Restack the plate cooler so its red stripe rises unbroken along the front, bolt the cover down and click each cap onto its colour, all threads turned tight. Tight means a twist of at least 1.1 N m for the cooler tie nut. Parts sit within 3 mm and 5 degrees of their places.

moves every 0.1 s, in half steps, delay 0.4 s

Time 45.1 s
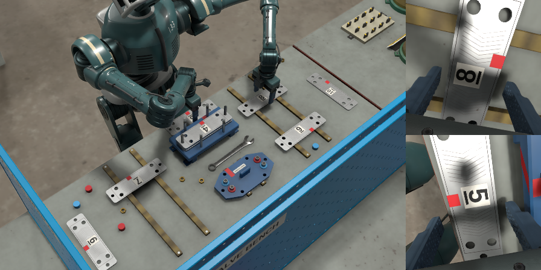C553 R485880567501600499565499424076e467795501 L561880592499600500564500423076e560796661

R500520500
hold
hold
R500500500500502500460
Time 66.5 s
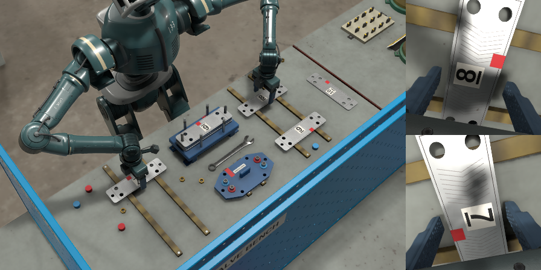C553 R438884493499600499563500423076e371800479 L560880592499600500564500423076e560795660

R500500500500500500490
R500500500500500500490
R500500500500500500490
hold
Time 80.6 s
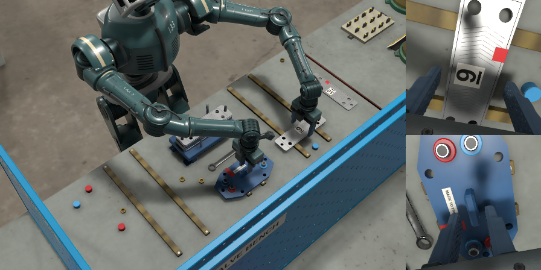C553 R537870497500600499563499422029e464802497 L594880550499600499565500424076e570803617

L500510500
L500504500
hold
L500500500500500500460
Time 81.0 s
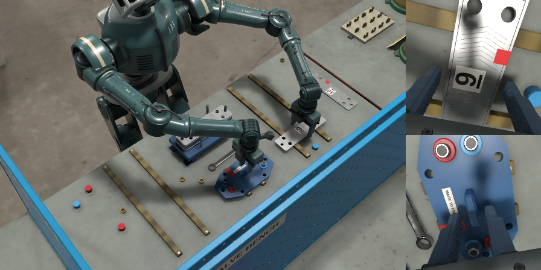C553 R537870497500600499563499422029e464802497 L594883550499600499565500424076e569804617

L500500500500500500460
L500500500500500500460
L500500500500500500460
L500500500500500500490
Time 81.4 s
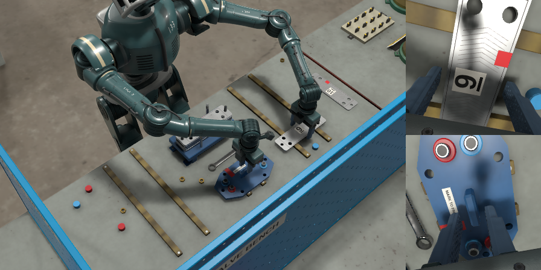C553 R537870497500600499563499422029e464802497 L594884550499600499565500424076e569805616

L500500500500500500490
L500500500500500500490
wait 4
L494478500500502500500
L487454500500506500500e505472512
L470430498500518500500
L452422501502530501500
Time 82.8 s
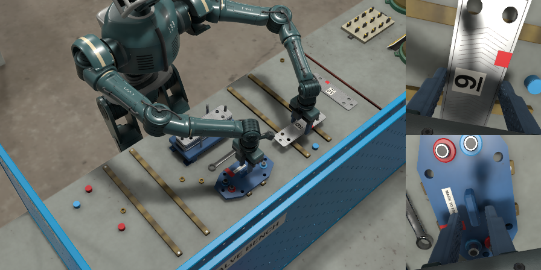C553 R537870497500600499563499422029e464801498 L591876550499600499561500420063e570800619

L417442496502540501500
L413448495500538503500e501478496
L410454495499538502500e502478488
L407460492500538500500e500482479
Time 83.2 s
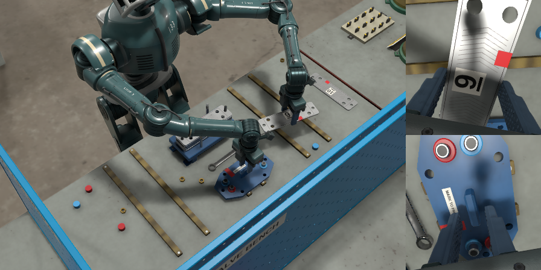C553 R537870497500600499563499422029e464802498 L577861550499600499537500407063e571795624

L404468490500538500500e500488472
L404474490502538501500e500490463
L402480488502540501500e497488453
L400488489502540501500
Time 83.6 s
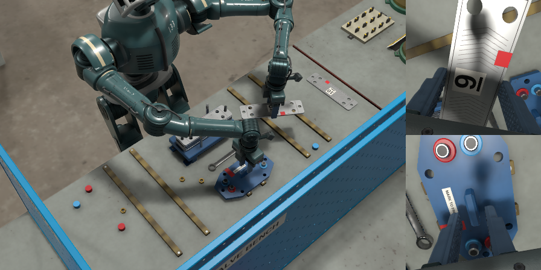C553 R537870497500600499563499422029e464801498 L560850549499600499509499400063e571790623

L401494487500538500500
L401494487499538502500
L400498489499538502500
L398502487500538500500
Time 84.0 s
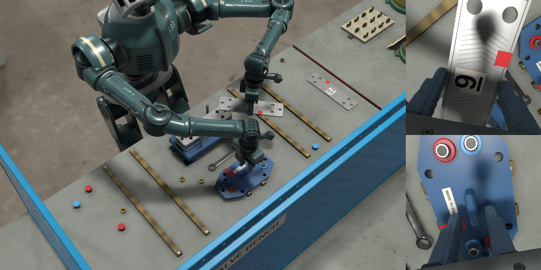C553 R537870497500600499563499422029e464802497 L540844547499600500481500402063e570788616

L402510488500538500500
L410518489502538501500
L436532493500532503500
L464538496499530502500e486516470
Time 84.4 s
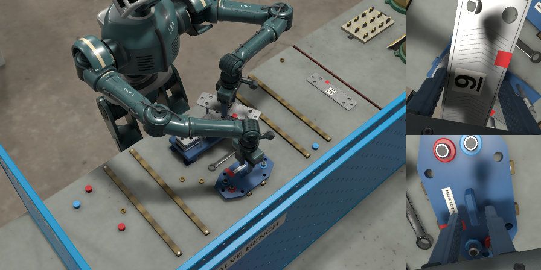C553 R537870497500600499563499422029e464802497 L519843545499600500455499411063e568787602

L487530500499558502500e495508488
L497512500500592500500
L500504500500610500500
L501502498500614500500
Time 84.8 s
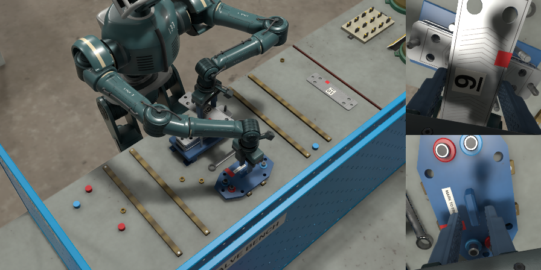C553 R537870497500600499563499422029e464802497 L501847543498600501433500426063e562790586

L501504498500616500500
L500504500500616500500
L500504500500616500500e501494498
L500502500500608500500
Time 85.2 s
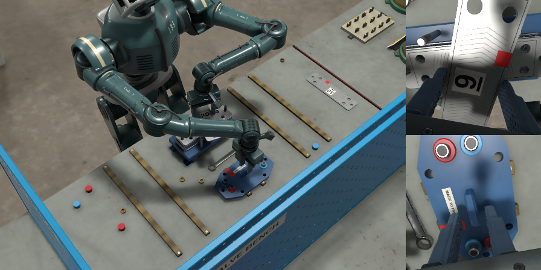C553 R537870497500600499563499422029e464802497 L499851543498600500404498473063e562791585

L500502500500570500500
L500500500500528500500
L502500501
hold
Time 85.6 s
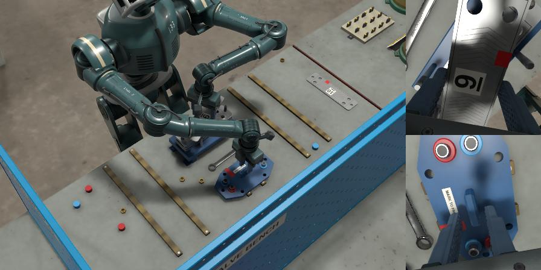C553 R537870497500600499563499422029e464802497 L499852543498600500415498553063e562791585

L500502500
L500512500
L502524501
L502534501
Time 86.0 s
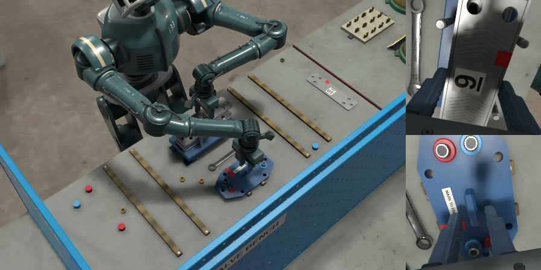C553 R537870497500600499563499422029e464802497 L499852543498600500436499577063e562791585

L501540498
L500538500
L500530500
L500518500
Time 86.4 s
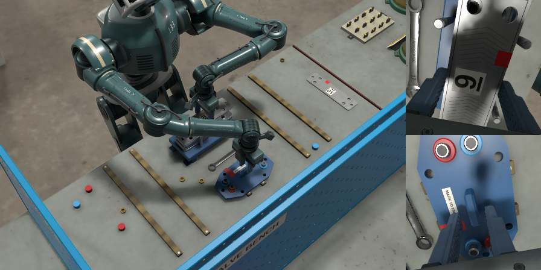C553 R537870497500600499563499422029e464802497 L499855543498600500435499576063e562792585

hold
hold
L500502500501500498513
hold
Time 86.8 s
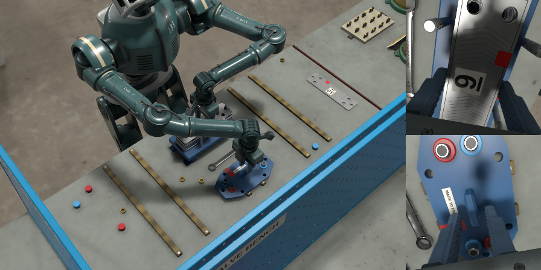C553 R537870497500600499563499422029e464802497 L499862543498600500435499576063e561797585

L500500500
hold
L502496501
L503476500500498500500
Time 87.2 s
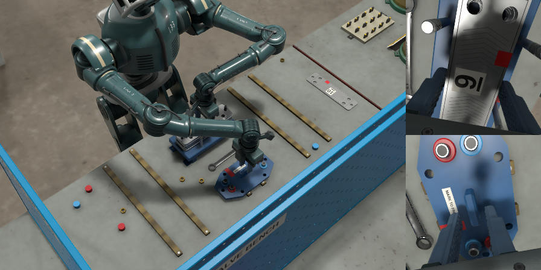C553 R537870497500600499563499422029e464802497 L499863543498600500435499576068e561797585

L506452500500494500500
L522434505500480500500
Re500498500 L541430514500468500500e522456545
L566446524500462500500
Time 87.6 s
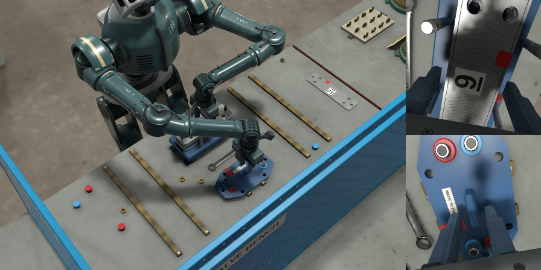C553 R537870497500600499563499422029e464802497 L499863543499600501435499576076e561797585

L581468534500460500500
L589488541500460500500
L590498542500460500500
L590506542500460500500
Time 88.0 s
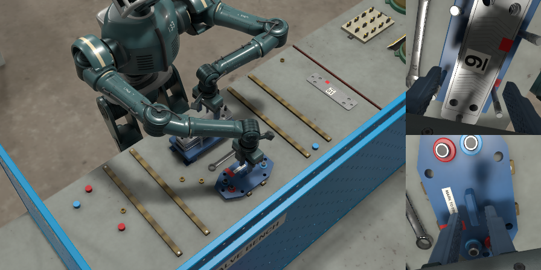C553 R537870497500600499563499422029e464802497 L504851544499600500426499567076e564790589

L590508545500460500500
L590512545501460498500
L590514542501460498500e496500586
L590516542500462500500
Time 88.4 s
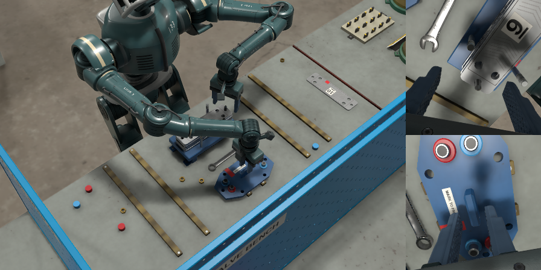C553 R537870497500600499563499422029e464801497 L522847551498600500410499544076e570788609

L587516542500462500500
L586520544500460500500
L589520543501460498500
L589520543501460498500
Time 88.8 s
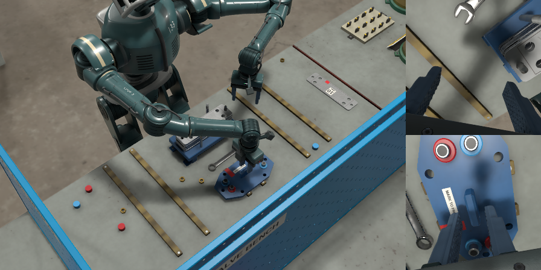C553 R537870497500600499563499422029e464801497 L540849560499600500401499516076e570790629

L587520542500460500500
L587520542500460500500
L589520543500462500500
L589520541501462498500
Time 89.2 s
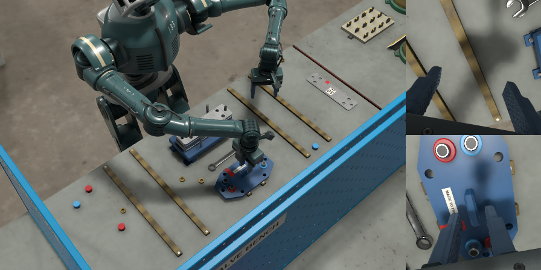C553 R537870497500600499563499422029e464801498 L559853569499600500401498488076e568791644

L587520542501460498500
L587518542500460497500
L589518543498460499500
L589520541498460499500e504498495
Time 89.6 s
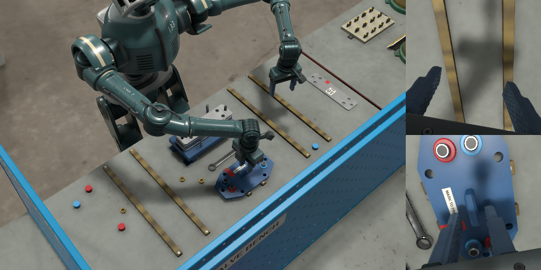C553 R537870497500600499563499422029e464801498 L577857578498600499408498460076e565792651

L589520541500460500500
L589520541501462498500
L587522542501462498500
L586524541501460498500
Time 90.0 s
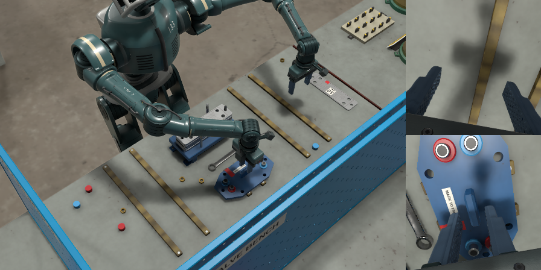C553 R537870497500600499563499422029e464801498 L596861587499600499423498436076e564793653

L586528541498460499500
L581538540498462499500
L573546535501464498500
L550550521501468498500
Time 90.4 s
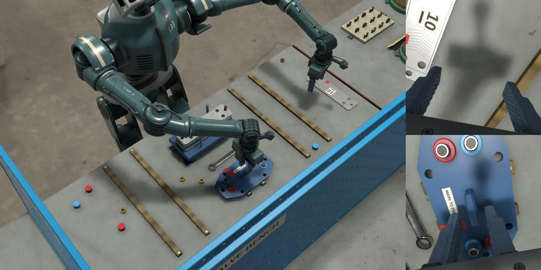C553 R537870497500600499563499422029e464801498 L614866595499600499444499417076e565794650

L528548510501468498500
L512530505500442497500e505512478
L503514500498408499500e501498493
L500504500500388500500
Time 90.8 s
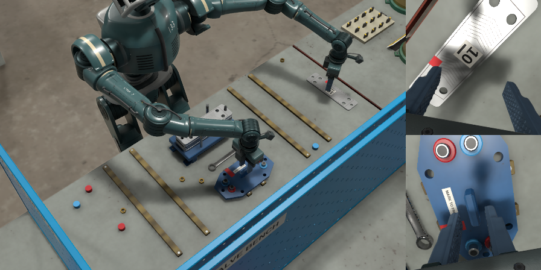C553 R537870497500600499563499422029e464801498 L631873604499600498469498405076e568798639

L498504499500384500500
L500506500500384500500
L500504500500382500500
L500504500500382500500
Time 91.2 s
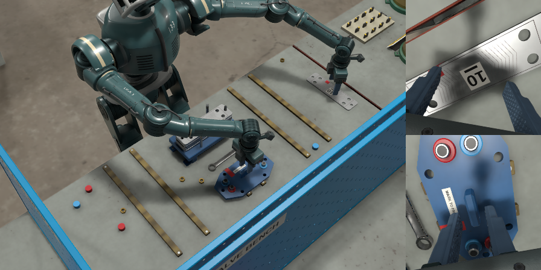C553 R537870497500600499563499422029e464801498 L634880605500600498511498401076e569801634

L500504500500384500500e501494496
L500504500500384500500
L501502498500384500500
L500504500500384500500
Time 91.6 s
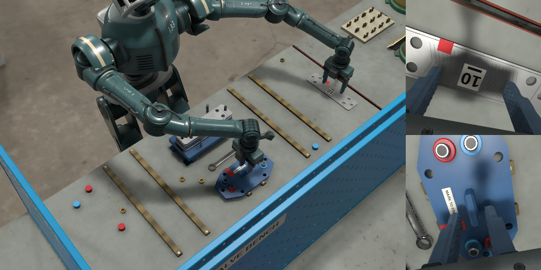C553 R537870497500600499563499422029e464801498 L634881605499600498581500441076e569802633

L500504500500392500500
L500504500500430500500
hold
L500500500
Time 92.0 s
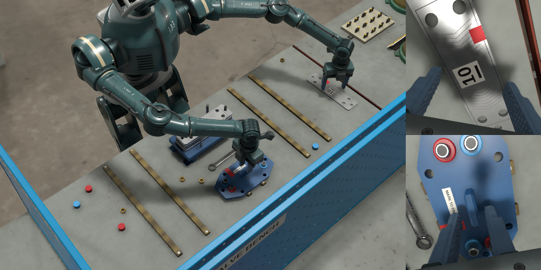C553 R537870497500600499563499422029e464801498 L634882605499600498598501520076e569802632

hold
L500500500
L499510502
L499520502
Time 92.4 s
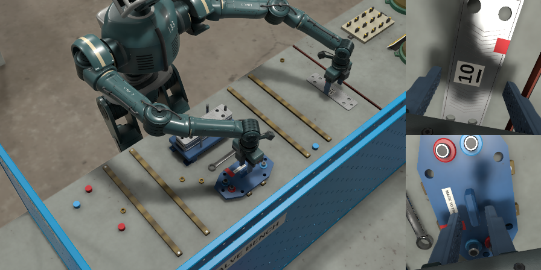C553 R537870497500600499563499422029e464801498 L634883605499600498575502566076e569802632

L499522502
L500520500
hold
hold
L500500500
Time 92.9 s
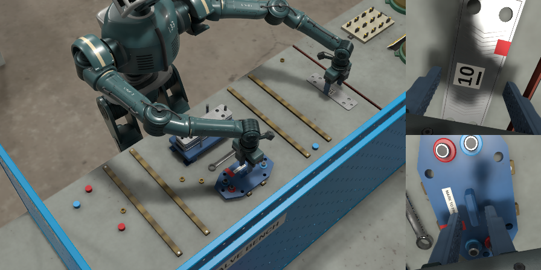C553 R537870497500600499563499422029e464801498 L634885605499600498575502566076e569803631

L500500500500498500460
L500500500500498500460
L500500500500500500460
L500500500500502500460
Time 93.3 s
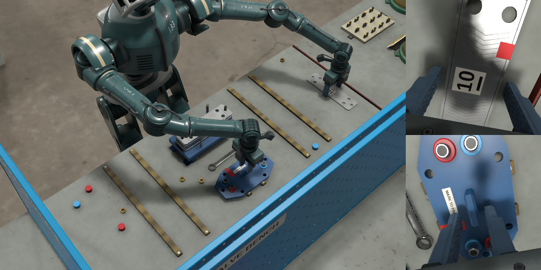C553 R537870497500600499563499422029e464801498 L634887605499600498575502566076e569805630

L500500500500500500490
L500500500500500500490
L500500500500500500490
hold
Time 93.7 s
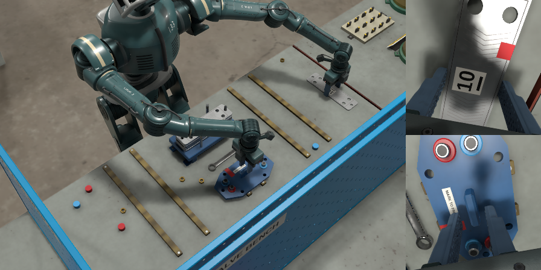C553 R537870497500600499563499422029e464801498 L634887605499600498575502566063e569805630

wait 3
L494478498500502500500
L484456494500506500500e501462540
L463442485500518500500e496448557
L442442472500532500500
L426450464500538500500
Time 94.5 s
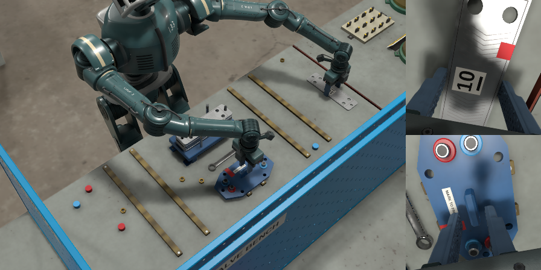C553 R537870497500600499563499422029e464801498 L634887605499600498575502566063e569805630

L420458461500540500500
L417464459500540503500
L417466459500540503500
L415466458500540503500
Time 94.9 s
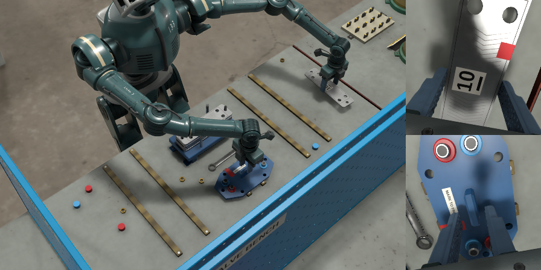C553 R537870497500600499563499422029e464801498 L627877602500600499583501556063e568796641

L417466459500540500500
L417466459500540500500
L417466459499538502500
L415468458500538503500
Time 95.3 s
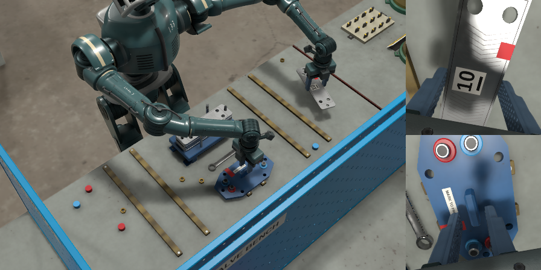C553 R537870497500600499563499422029e464801498 L610869594500600499595501530063e565793650

L415468458502540501500
Re498500499 L415468458500540500500e506488487
L416470460499540502500
L416470460499540502500
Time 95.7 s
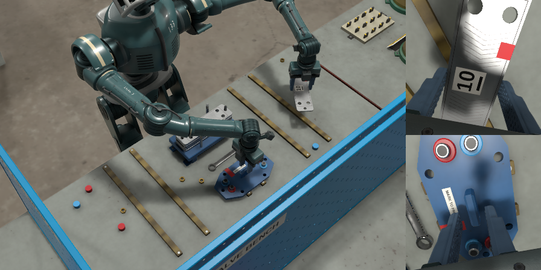C553 R537870497500600499563499422029e464801498 L593862585500600499600500502063e564791653

L416472460502540501500
L417472459502538501500
L414474459500538503500
L413476458499540502500e514488446
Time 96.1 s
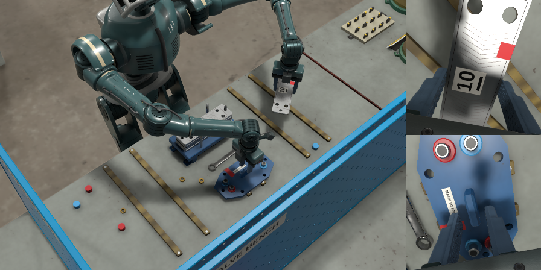C553 R537870497500600499563499422029e464801498 L576855577500600499596500474063e565790651

L413478458500540500500e515484439
L414480459500540500500e511480431
L413482461500540500500
L413482461499538502500
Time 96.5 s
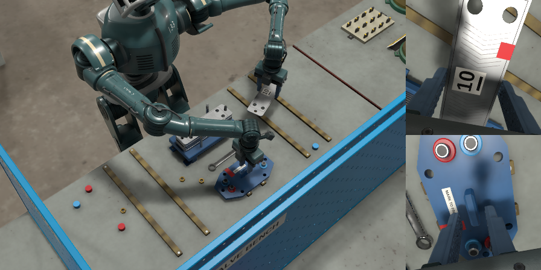C553 R537870497500600499563499422029e464801498 L558850569499600500585501448063e568788643

L410482461499538502500
L410486461500540500500
L410488458500540500500
L410490458502540501500
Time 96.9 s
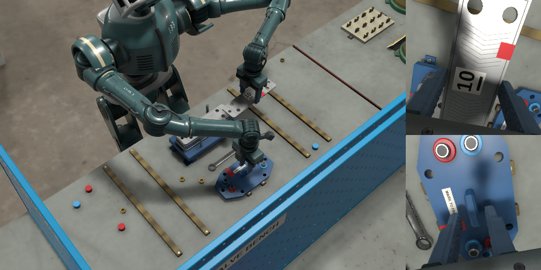C553 R537871497500600499563499422029e464802497 L540846560499600500566501425063e570785629

L411496459500540503500e474490400
L413506461499538502500e469496403
L420520464499536502500e467504412
L443534475500532500500
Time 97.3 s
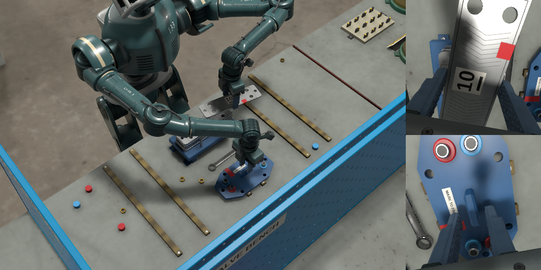C553 R537870497500600499563499422029e464801497 L521843552499600500543501410063e569783610

L469538487500532500500
L490528497499560502500
L498514499499592502500
L501504498500610500500
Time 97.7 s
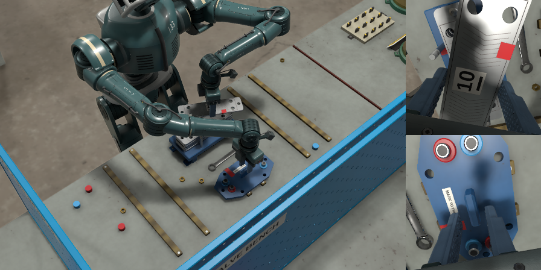C553 R537870497500600499563499422029e464801498 L503844544498600501517501401063e563782589

L500502500500614500500
L500504500500616500500e500498500
L502504501500616500500
L500502500500616500500
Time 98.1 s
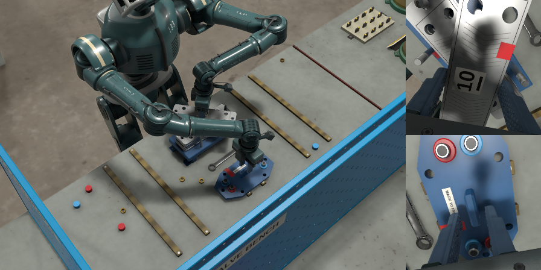C553 R537870497500600499563499422029e464801498 L499850543498600500474500403063e561786585

L500502500500616500500
L500504500500616500500
L500504500500616500500e500498500
L500504500500616500500
